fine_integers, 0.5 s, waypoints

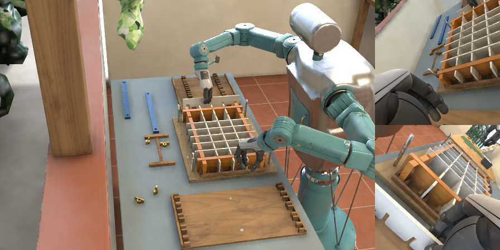R 480 -263 851, 0 0 -100, -1 100 0, 0, tips 15 39 124, 24 54 125, 7 54 125. L 469 348 968, 0 0 -100, -64 77 0, 16, tips 15 -31 124, 23 -62 126, 6 -62 126. Base. Camera 885 1473 1933, -15 -81 -56, -99 17 2
47976,-26340,85080,87,-31370,33,20,1532,3863,12381,2379,5388,12520,675,5376,12516,46918,34763,96841,-10743,29503,-65,1558,1517,-3131,12410,2339,-6192,12550,591,-6187,12565,0,0,0

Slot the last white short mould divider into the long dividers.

47966,-26328,87348,78,-31371,35,53,1726,5638,11661,2156,4485,12176,586,4517,12089,46913,34782,96863,-10742,29502,-66,1580,1528,-3128,12408,2343,-6197,12551,589,-6191,12567,-6,-5,0
